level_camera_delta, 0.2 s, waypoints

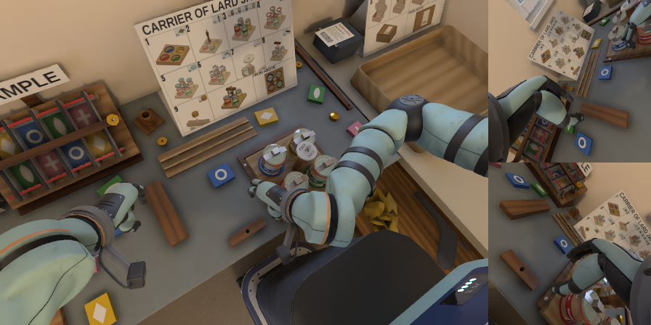R 76 547 144, 1 100 0, -64 1 77, 56, tips 13 5 104, 18 74 105, 3 73 105. L -160 445 101, 0 100 0, -8 0 -100, 16, tips 13 -19 104, 13 -60 105, 6 -36 62. Base. Camera 656, 5 91 41, 100 -6 0

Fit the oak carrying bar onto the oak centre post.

R480531471500509500487t500512499i499491500m500495500 L500500500500500500501t500500500i500500500m500500500 B500500500
